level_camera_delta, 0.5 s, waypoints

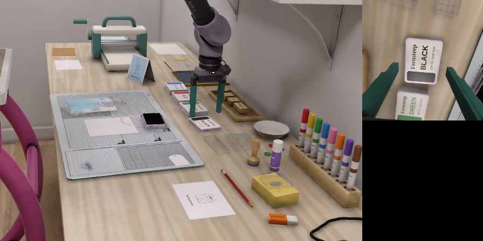R 107 517 1353, 0 100 0, -91 0 -41, 80. Camera 1328, 2 38 92, 100 -6 0

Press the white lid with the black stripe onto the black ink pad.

R500536500500500500500
